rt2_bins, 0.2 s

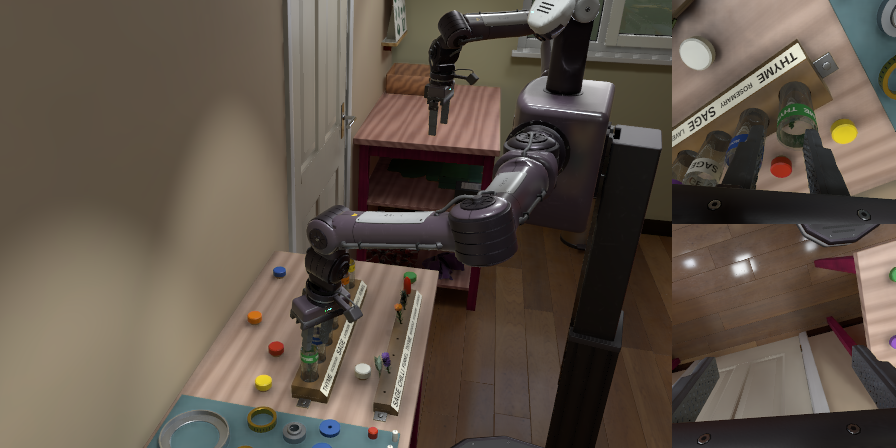R 397 -319 366, 0 0 -100, 0 100 0, 110. L 416 450 126, 17 -10 -98, 49 87 0, 32. Base. Camera -45 1392 912, 36 -82 -44, -91 -41 1

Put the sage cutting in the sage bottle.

0 128 128 128 128 128 128 0 113 103 125 133 138 130 181 128 128 128
